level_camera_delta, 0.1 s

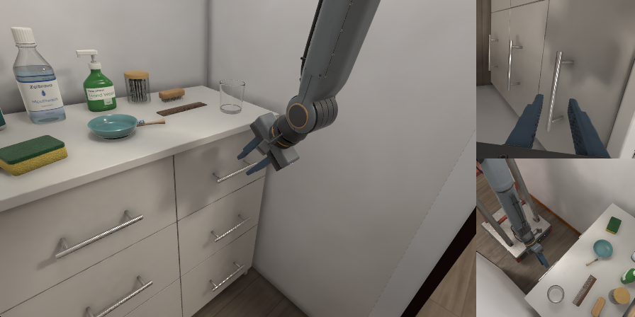R 52 365 621, -38 77 52, -54 -64 55, 40. Camera 492, 4 49 87, 100 -7 0

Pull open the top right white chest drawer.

R497508505500500500493
